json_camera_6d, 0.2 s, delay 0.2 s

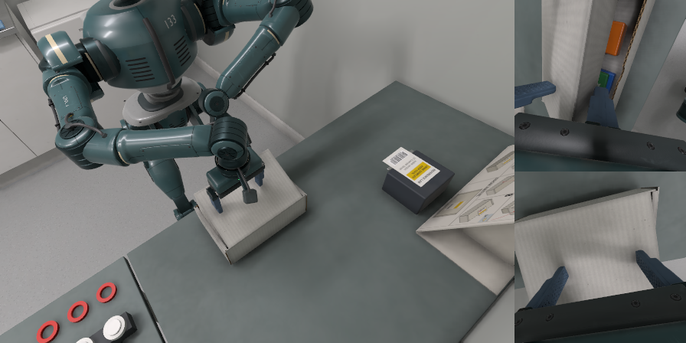R -43 53 704, 3 53 84, -80 53 -30, 105. L -28 10 788, 35 83 44, -47 -24 85, 0. Base. Camera 701, -11 -63 -77
{"right": {"position": [-0.043, 0.053, 0.704], "rotation": [0.604, 0.663, -0.443, -0.796, 0.525, -0.300], "gripper": 0.105}, "left": {"position": [-0.028, 0.010, 0.788], "rotation": [-0.808, 0.506, -0.303, -0.471, -0.245, 0.847], "gripper": 0.000}, "base": [0.000, 0.000, 0.000]}

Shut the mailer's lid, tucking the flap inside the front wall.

{"right": {"position": [-0.044, 0.060, 0.717], "rotation": [0.603, 0.660, -0.448, -0.797, 0.522, -0.305], "gripper": 0.106}, "left": {"position": [-0.033, 0.004, 0.791], "rotation": [-0.807, 0.506, -0.303, -0.471, -0.243, 0.848], "gripper": 0.000}, "base": [0.000, 0.000, 0.000]}
